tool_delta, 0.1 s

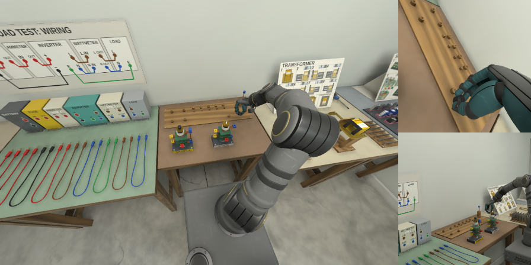R 220 507 533, 0 100 1, -55 0 84, 9, tips 13 27 104, 20 48 105, 5 49 105. Base. Head -10 52. Camera 613, 0 79 61, 100 0 0

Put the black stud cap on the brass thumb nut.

R562480463501501496491t501510497i499495498m500494497 B500500500
